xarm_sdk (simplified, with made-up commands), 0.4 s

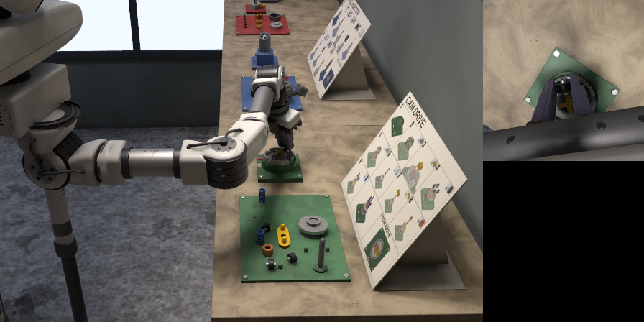R 640 482 951, 15 29 -94, 88 -48 -1, 21. Base. Camera 924 -1001 1734, -23 84 -49, 97 26 -1
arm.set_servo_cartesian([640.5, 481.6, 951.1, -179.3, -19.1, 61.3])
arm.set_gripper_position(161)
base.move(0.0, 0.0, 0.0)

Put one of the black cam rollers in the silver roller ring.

arm.set_servo_cartesian([640.5, 481.5, 943.7, -179.3, -19.1, 61.3])
arm.set_gripper_position(277)
